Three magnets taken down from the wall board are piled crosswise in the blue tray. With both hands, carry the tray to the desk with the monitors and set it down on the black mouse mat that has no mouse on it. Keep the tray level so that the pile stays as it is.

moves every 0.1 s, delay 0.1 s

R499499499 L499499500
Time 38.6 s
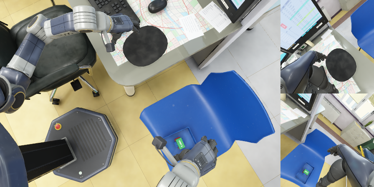C580 R539662232500600500587500549096t515488623i521606624m504606625r487607622l472604602e502657157 L483689340500600500413500451096t515512623i521394624m504394625r487393622l472396602e399683345

Lt507496501i500497499m500499500
R499499500 Lt537473501i501491496m500491499r500496499
Lt558443487i503475486m500478495r498487495l497496497
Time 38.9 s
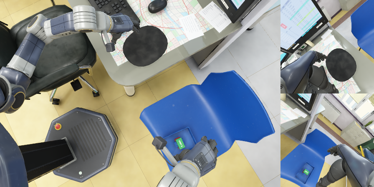C580 R539662232500600500587500549096t515488623i521606624m504606625r487607622l472604602e502657157 L483689340500600500413500451096t520510624i521393624m504393625r487393622l472396602e399683345

Lt550418467i505470479m500461483r496472485l494491493
Lt510413453i505470475m500465479r496469480l490484486
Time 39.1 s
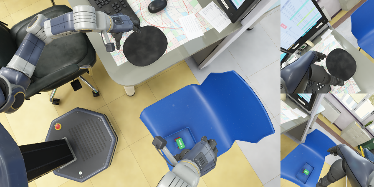C580 R539662232500600500587500549096t515488623i521606624m504606625r487607622l472604602e502657157 L483689340500600500413500451082t565475619i523379617m504377623r486384619l471395602e399683345

Lt485439464i503484485r497479484l491484485
L499500499m500491491r498489489l494489489
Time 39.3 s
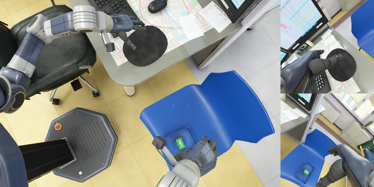C580 R539662232500600500587500549096t515488623i521606624m504606625r487607622l472604602e502657157 L483689340500600500413500451046t575417587i526361603m504352608r484362605l465386595e399683345

Lt488488492i500497497l497495494
Lt493494497l498497496
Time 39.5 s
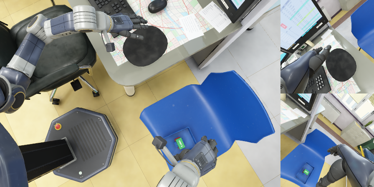C580 R539662232500600500587500549096t515488623i521606624m504606625r487607622l472604602e502657157 L483689340500600500413500451033t561400576i527357598m504347603r482357599l461379588e399683345

Rt507504501i500503499m500501500 Li500499498l499497496
Rt537527501i501509496m500509499r500504499 Lt497499500i500499499l499497497
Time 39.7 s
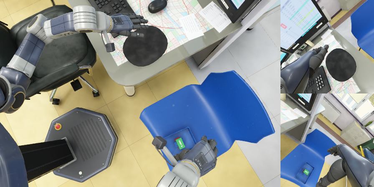C580 R539662232500600500587500549096t515488623i521606624m504606625r487607622l472604602e502657157 L483689340500600500413500451030t558397574i526357598m504347602r482355597l461379588e399683345

Rt558557487i503525486m500522495r499513495l497504497 Li500500499
Rt550582467i505530479m500539482r497528485l494509493 Li500498498l500498498
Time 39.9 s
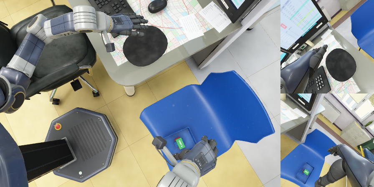C580 R539662232500600500587500549094t539502625i522611622m504612625r487609621l472604602e502657157 L483689340500600500413500451029t556396574i526358599m504347602r482355597l460377585e399683345

Rt510587453i505528478m500535479r496531480l490516486 Ll500500499
Rt485561464i503516485r496521484l491516485 Ll500501501
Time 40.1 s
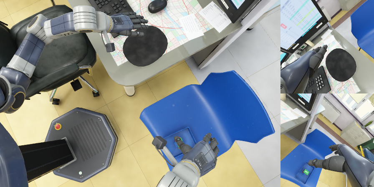C580 R539662232500600500587500549064t579556603i525631609m504638615r486628612l468608600e502657157 L483689340500600500413500451030t555396574i526356597m504347602r482355597l460376584e399683345

Rm501509492r498511489l494511489 Li500500499
Rt490511492i500503496l497505494 Li500499499
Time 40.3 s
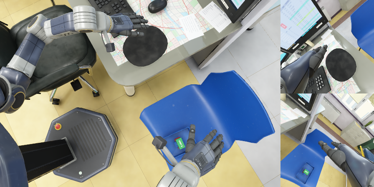C580 R539662232500600500587500549035t565596579i527642599m504651604r483641601l462619590e502657157 L483689340500600500413500451030t555396574i526356597m504347602r482355597l460378587e399683345

Rt493505497l498503496 Li501500500l500501500
R501501497501501501500l499503496 L502499496499499499500i500501501
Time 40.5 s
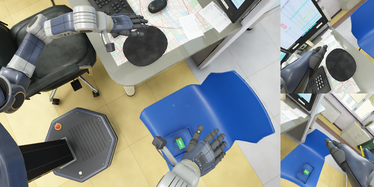C580 R539662232500600500587500549031t560601575i527642599m505653602r483644598l461621588e502657157 L483689340500600500413500451031t556396574i527355596m504347602r482355597l460379588e399683345

R504504494503503502500i500500499l499503497 L506499489497498499500i500501500l500498497
R508512489506506504500 L513502477493495498500i500501500
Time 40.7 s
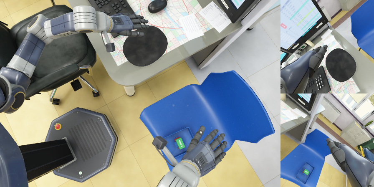C580 R540663231499600501588501548028t556604574i526641600m505653602r483645597l460622587e502658156 L484689339501600499414500450030t555396574i527357597m504347602r482355597l461381590e401684345

R512522485509509507500i500501499l500502498 L521504464489492497500l499496495
R513529484511511509500i500501499l500500499 L525507456486491497500e529506487
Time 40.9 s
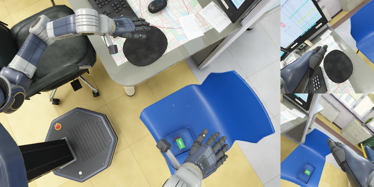C580 R542666229495600507590501543028t556604574i526639602m505653602r483645597l460623585e501664153 L487689332503600492416498446030t555396574i527357597m504347602r482355597l461380589e406685343

R511532486512511510500i501504495l500499501 L526509455486491497500i500499500e527507486
R509533488512511509500 L526512456486491496500e526511483
